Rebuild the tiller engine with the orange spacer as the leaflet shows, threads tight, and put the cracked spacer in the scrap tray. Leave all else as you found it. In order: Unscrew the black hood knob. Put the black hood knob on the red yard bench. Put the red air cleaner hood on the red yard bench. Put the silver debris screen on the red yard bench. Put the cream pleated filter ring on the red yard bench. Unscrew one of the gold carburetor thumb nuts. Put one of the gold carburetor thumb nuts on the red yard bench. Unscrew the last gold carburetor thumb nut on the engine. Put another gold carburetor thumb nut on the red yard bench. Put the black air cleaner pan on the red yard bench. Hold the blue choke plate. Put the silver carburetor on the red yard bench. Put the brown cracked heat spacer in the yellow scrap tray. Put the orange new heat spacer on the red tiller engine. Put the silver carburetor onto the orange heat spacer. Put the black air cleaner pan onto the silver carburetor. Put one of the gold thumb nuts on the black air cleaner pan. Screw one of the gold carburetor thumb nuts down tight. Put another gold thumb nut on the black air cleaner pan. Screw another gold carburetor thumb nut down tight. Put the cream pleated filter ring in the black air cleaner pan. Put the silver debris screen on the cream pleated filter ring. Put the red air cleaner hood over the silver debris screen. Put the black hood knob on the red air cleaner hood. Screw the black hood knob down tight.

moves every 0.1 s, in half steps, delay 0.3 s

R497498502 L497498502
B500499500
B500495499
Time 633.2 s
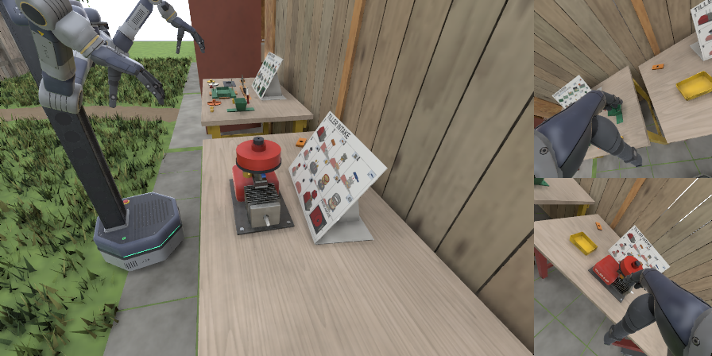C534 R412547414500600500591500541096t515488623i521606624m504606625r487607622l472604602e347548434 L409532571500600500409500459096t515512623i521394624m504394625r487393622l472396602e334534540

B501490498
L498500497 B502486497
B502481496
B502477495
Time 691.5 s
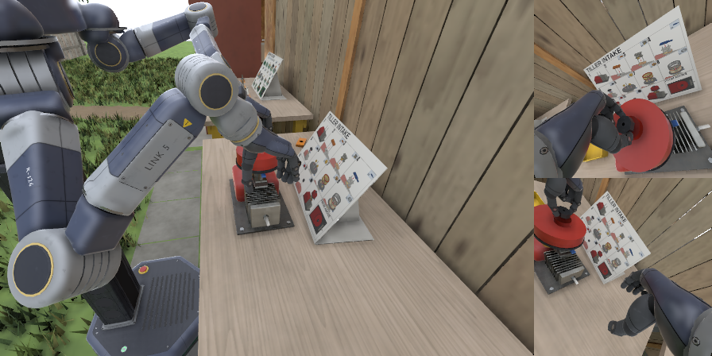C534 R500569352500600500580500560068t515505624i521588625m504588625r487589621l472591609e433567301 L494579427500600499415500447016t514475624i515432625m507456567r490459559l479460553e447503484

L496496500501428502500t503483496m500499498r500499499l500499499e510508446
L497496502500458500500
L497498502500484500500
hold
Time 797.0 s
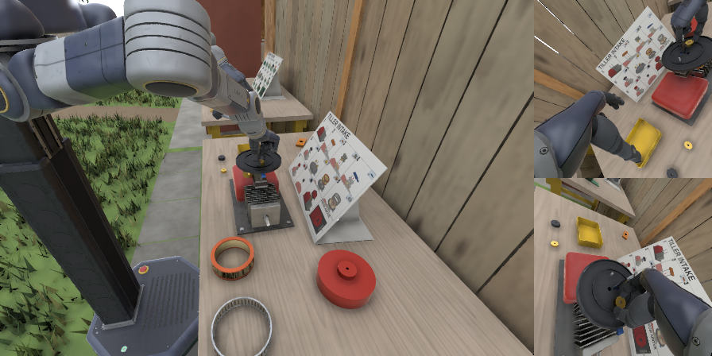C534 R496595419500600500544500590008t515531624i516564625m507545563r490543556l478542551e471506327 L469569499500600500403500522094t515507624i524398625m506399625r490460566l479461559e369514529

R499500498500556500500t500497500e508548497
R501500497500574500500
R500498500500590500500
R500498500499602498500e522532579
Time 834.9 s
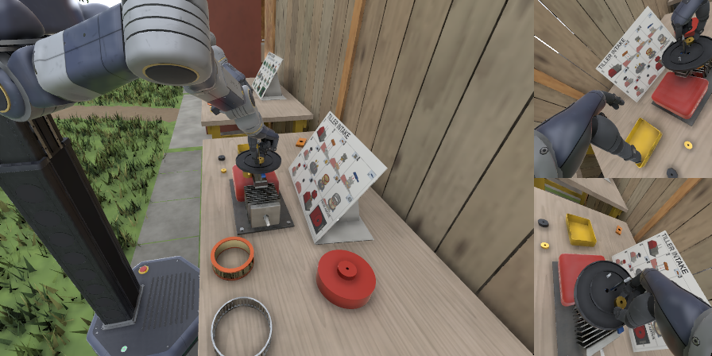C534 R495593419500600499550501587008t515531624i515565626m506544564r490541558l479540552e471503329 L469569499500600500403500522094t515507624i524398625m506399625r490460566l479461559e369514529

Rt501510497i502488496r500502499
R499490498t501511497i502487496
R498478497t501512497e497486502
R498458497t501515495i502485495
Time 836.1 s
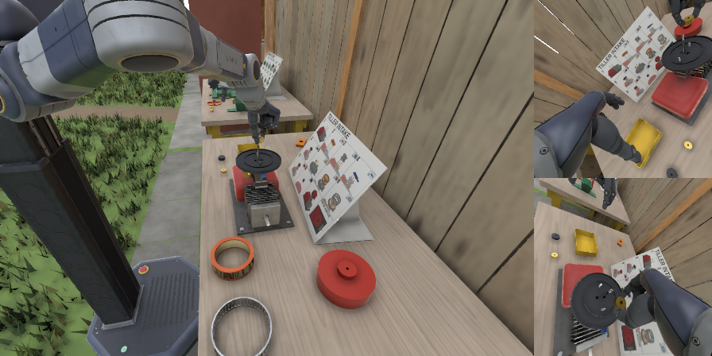C534 R496573419500600500544500590008t515530624i515563626m506545563r490543556l478541551e467499322 L469569499500600500403500522094t515507624i524398625m506399625r490460566l479461559e369514529

R521554432500522500500i501490497
R522566427500528500500e484512472
R523574425500534500500t501513496i502488496e487512475
R523580428500536500500t501514496i502486496e493528481
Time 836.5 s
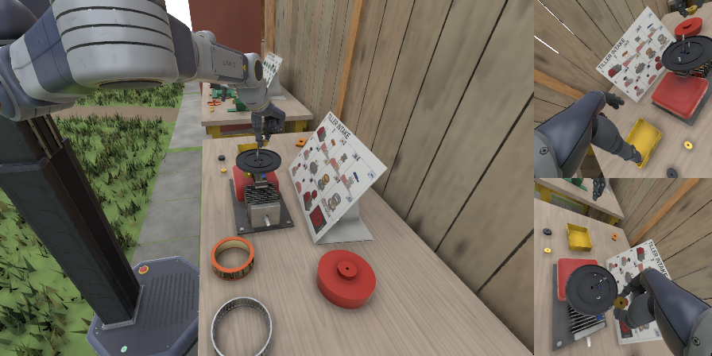C534 R499575409500600500551500586009t515530624i515563625m506545563r490543556l478541551e464503314 L469569499500600500403500522094t515507624i524398625m506399625r490460566l479461559e369514529

R522582434500536500500
R519586438500538500500t501515496i503485495
R519590440499538498500t501514496
R519592445499538498500t500513496i502486495
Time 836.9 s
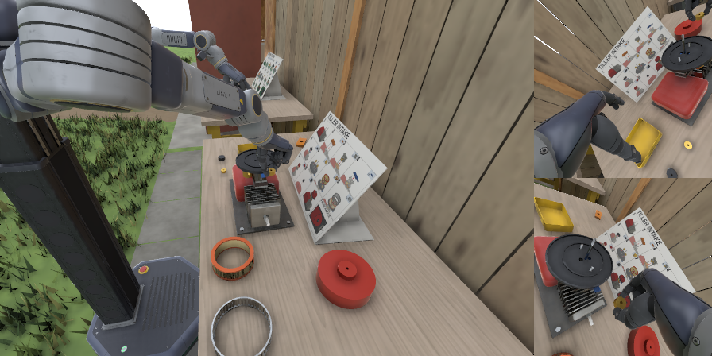C534 R505591394500600500570500571009t515530624i515563625m506545563r490543556l478541551e461507308 L469569499500600500403500522094t515507624i524398625m506399625r490460566l479461559e369514529

R518592446499536498500i501487496e481594486
R516590447499534498500e480586494
R517588449499530498500t501516495i502485495
R516584454500524500500
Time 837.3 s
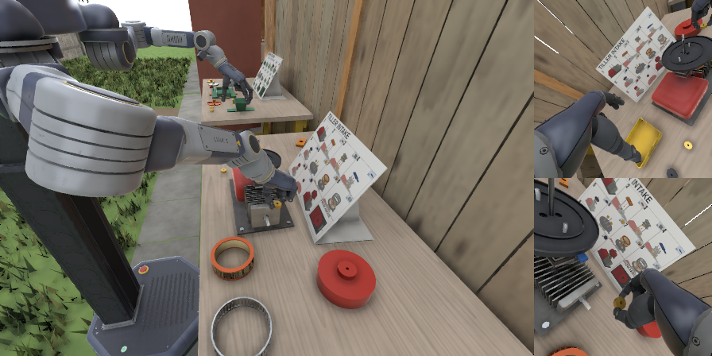C534 R509611381499600500588500548009t515530624i516563625m506545563r490543556l478541551e458526302 L469569499500600500403500522094t515507624i524398625m506399625r490460566l479461559e369514529

R511574462500518500500
R508562471499512498500t501514496
R505550482499506498500e491538513
R502538492e498522511
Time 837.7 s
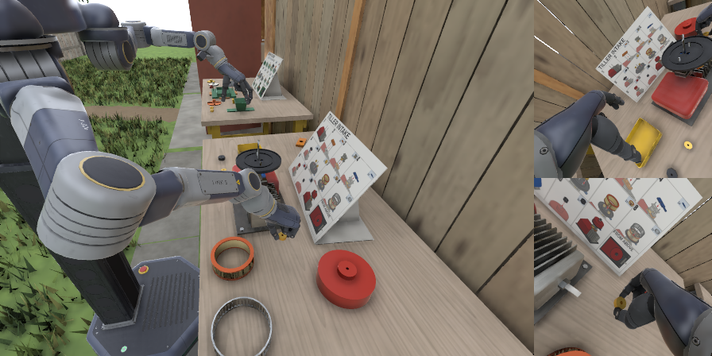C534 R513631370499600500596501527009t515530624i515563625m506545563r490543556l478541551e453543301 L469569499500600500403500522094t515507624i524398625m506399625r490460566l479461559e369514529

R498526497i502486495e499516510
R497514499t500507498i501493498e499510506
R499506498t500499500i500501500e500506504
Rt500498500i500501500e502502503
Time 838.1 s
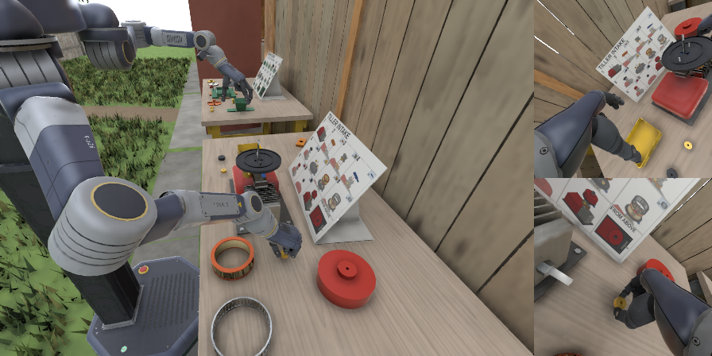C534 R515643365500600500598500521009t515530624i515563625m506545563r490543556l478541551e450552303 L469569499500600500403500522094t515507624i524398625m506399625r490460566l479461559e369514529

Rt500497500i500502500
Rt500497500i500503500
Rt500494500i500507500m500499503r500498502l500499501
Rm500500506r500499504l500499503
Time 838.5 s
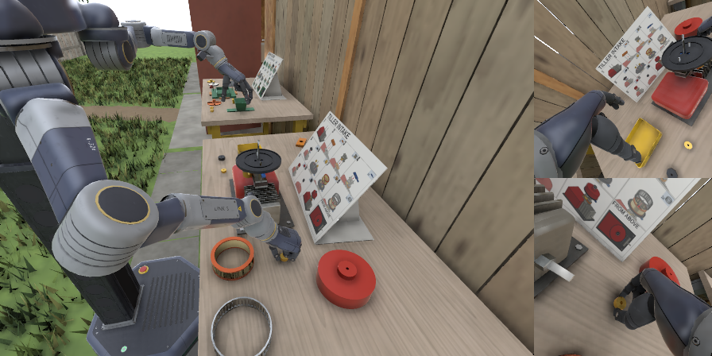C534 R515645365500600500598500521011t515528624i515565625m506545563r490543556l478541551e450553304 L469569499500600500403500522094t515507624i524398625m506399625r490460566l479461559e369514529

Rm500500506r500497504l501497504
Ri500501500m500500506r500499506l501499505
R498490501m500500502r500500504
R498476501t501501500m500500504r500500504l500500504
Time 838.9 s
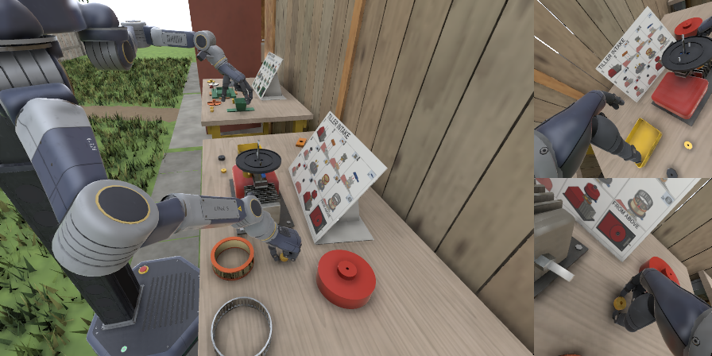C534 R515645365500600500598500522020t515523624i515571625m506544566r490542558l478540552e450553304 L469569499500600500403500522094t515507624i524398625m506399625r490460566l479461559e369514529

R497458502500502500500t501505500i500495500r500500503
R495440508t500504500e510464489
R491424523t500504500i500495500m500500501r500500501e516454492
R486412537t500500501i500498500e522450498
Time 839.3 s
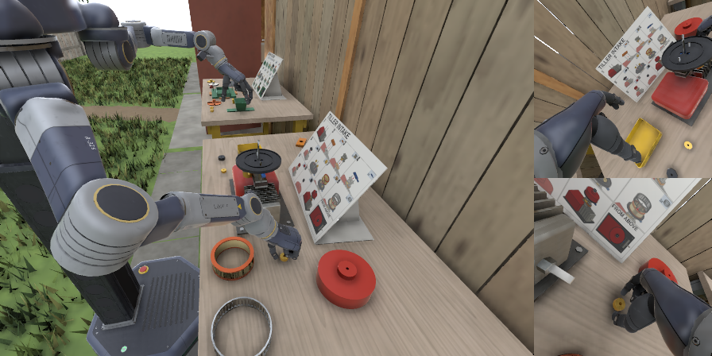C534 R515643366500600500598500522021t515522624i515573625m506544571r490541564l479539558e450552303 L469569499500600500403500522094t515507624i524398625m506399625r490460566l479461559e369514529

R481406548t500503499i500496499m500500499r500500499e524454504
R480402553t500502500i500498500m500500501r500500501e526456512
R481402555t500503499i500497499m500500501r499500500e530452517
R481404555t500505499i500494499m500500497r500500497l501501498e532452524
